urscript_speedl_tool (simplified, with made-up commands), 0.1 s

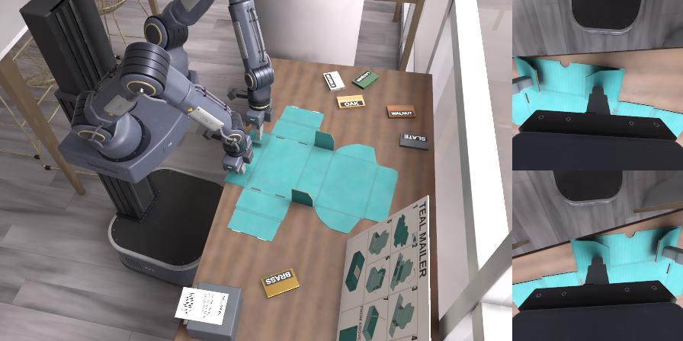R -97 1081 849, 5 99 14, 36 -15 92, 0. L -43 1081 986, -5 99 -15, 36 16 92, 0. Base. Camera 1112, -4 79 61, 100 5 0

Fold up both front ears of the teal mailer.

right: speedl(in_tool([0.005, 0.003, 0.026, 0.00, 0.00, 0.00]), a=5)
right: rq_move(255)
left: speedl(in_tool([-0.001, -0.003, 0.037, 0.00, 0.00, 0.00]), a=5)
left: rq_move(255)
set_base([0.000, 0.000, 0.00])
